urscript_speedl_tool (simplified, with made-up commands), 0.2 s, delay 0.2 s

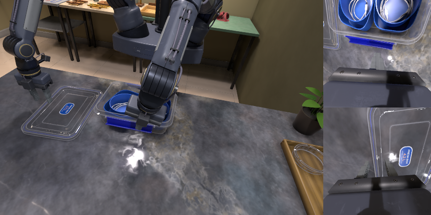R -456 514 582, -1 100 0, 99 1 -14, 46. L -37 451 403, -22 95 21, 96 25 -13, 0. Base. Camera 560, 6 67 74, 100 -8 0

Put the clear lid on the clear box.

right: speedl(in_tool([0.000, 0.002, 0.045, 0.00, 0.00, 0.00]), a=5)
right: rq_move(148)
left: speedl(in_tool([0.000, 0.000, 0.000, 0.00, 0.00, 0.00]), a=5)
left: rq_move(255)
set_base([0.000, 0.000, 0.00])
